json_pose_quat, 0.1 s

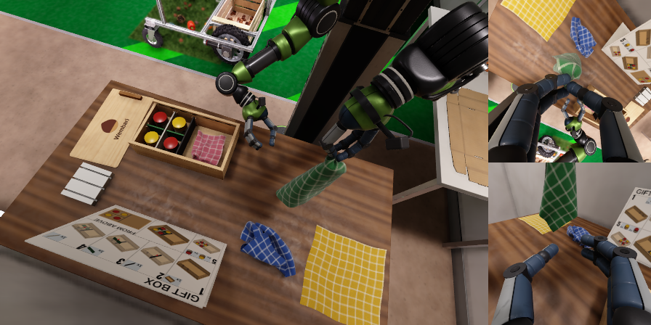R 398 -208 181, 78 59 -21, 63 -75 22, 34, tips 0 -26 146, 12 25 147, -12 25 147. L 505 -58 418, 20 0 -98, 55 -83 12, 0, tips 0 5 141, 12 -7 145, -12 -7 144. Base. Camera 776 -191 813, -41 -8 -91, -34 94 7
{"right": {"position": [0.398, -0.208, 0.181], "rotation": [0.132, -0.704, -0.329, -0.615], "gripper": 0.034, "thumb": [0.000, -0.026, 0.146], "index": [0.012, 0.025, 0.147], "middle": [-0.012, 0.025, 0.147]}, "left": {"position": [0.505, -0.058, 0.418], "rotation": [0.031, 0.951, 0.292, 0.097], "gripper": 0.000, "thumb": [0.000, 0.005, 0.141], "index": [0.012, -0.007, 0.145], "middle": [-0.012, -0.007, 0.144]}, "base": [0.000, 0.000, 0.000]}

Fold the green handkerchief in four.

{"right": {"thumb": [0.000, -0.026, 0.145], "index": [0.012, 0.025, 0.146], "middle": [-0.012, 0.025, 0.146]}, "left": {"thumb": [0.000, -0.007, 0.135], "index": [0.012, 0.004, 0.140], "middle": [-0.012, 0.004, 0.139]}}
